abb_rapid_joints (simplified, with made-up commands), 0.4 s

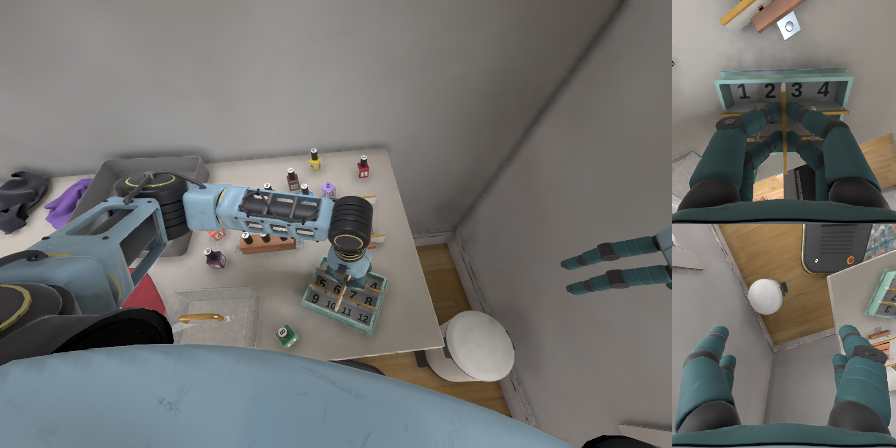R joints 135 95 -118 134 -81 106 131, 321 -365 295, 0 0 -100, 0 100 0, 112, tips 19 -66 131, 19 66 131, -19 66 131, -19 -66 131. L joints 57 29 -88 115 59 -88 165, 334 20 75, -1 0 -100, -18 -98 0, 0, tips 19 6 130, 19 -7 130, -19 -6 130, -19 7 130. Torso joints 778. Base. Camera 119 -13 646, 51 14 -85, 23 -97 -2
T_ROB_R: MoveAbsJ [135.3,94.9,-117.7,134.0,-81.0,105.5,131.1], v10, fine, tool0;
T_ROB_R: g_MoveTo 111.7;
T_ROB_R: Set_thumb [18.6,-65.9,131.1];
T_ROB_R: Set_index [18.6,65.8,131.2];
T_ROB_R: Set_middle [-18.6,65.8,131.2];
T_ROB_R: Set_ring [-18.6,-65.8,131.2];
T_ROB_L: MoveAbsJ [57.2,28.9,-87.6,114.6,58.7,-88.2,164.8], v10, fine, tool0;
T_ROB_L: g_MoveTo 0.0;
T_ROB_L: Set_thumb [18.8,6.2,129.5];
T_ROB_L: Set_index [18.6,-6.9,130.0];
T_ROB_L: Set_middle [-18.6,-5.7,130.3];
T_ROB_L: Set_ring [-18.6,7.5,129.8];
Set_torso [777.9];
Set_base [0.0,0.0,0.0];

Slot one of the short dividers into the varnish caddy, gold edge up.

T_ROB_R: MoveAbsJ [135.2,94.6,-117.9,133.8,-81.0,105.4,131.0], v10, fine, tool0;
T_ROB_R: Set_thumb [18.6,-65.8,131.2];
T_ROB_R: Set_index [18.6,65.7,131.2];
T_ROB_R: Set_middle [-18.6,65.7,131.2];
T_ROB_R: Set_ring [-18.6,-65.7,131.2];
T_ROB_L: MoveAbsJ [55.9,28.5,-88.7,112.6,56.9,-86.3,163.9], v40, fine, tool0;
T_ROB_L: Set_thumb [18.8,-19.8,112.5];
T_ROB_L: Set_index [18.6,31.9,97.0];
T_ROB_L: Set_middle [-18.6,33.8,95.4];
T_ROB_L: Set_ring [-18.6,-31.0,97.0];
Set_base [-0.1,-0.1,0.0];
